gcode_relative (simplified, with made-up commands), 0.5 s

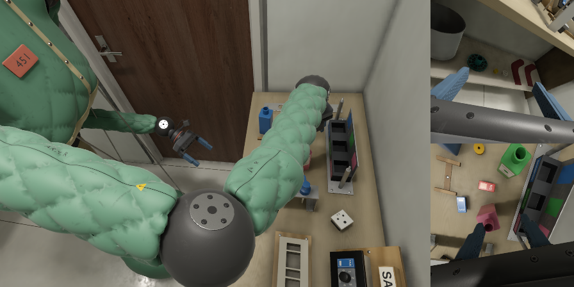R 805 66 976, 11 13 -99, 91 38 15, 62. L 398 130 755, 79 -43 -44, -31 -89 33, 110. Base. Camera 666 -476 1693, -19 57 -80, 98 9 -17

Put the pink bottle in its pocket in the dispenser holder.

T1 G91 G1 X-16.5 Y-19.7 Z-14.2 A-6.3 B5.3 C2.2 S61.9
